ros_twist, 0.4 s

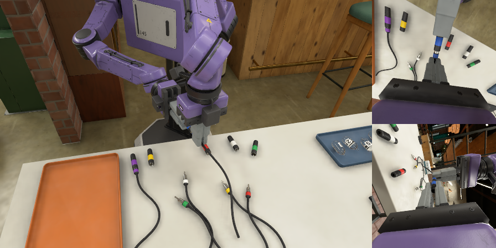R 485 367 89, 51 86 0, 0 0 100, 13. L 524 431 97, 0 0 -100, -86 51 0, 4. Camera 898 625 524, -63 -39 -67, -54 84 1

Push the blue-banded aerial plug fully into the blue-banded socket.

right_twist: {linear: {x: 0.000, y: 0.000, z: 0.000}, angular: {x: 0.00, y: 0.00, z: 0.00}}
right_gripper: {position: 0.000}
left_twist: {linear: {x: 0.000, y: -0.002, z: 0.000}, angular: {x: 0.01, y: -0.01, z: -0.01}}
left_gripper: {position: 0.000}
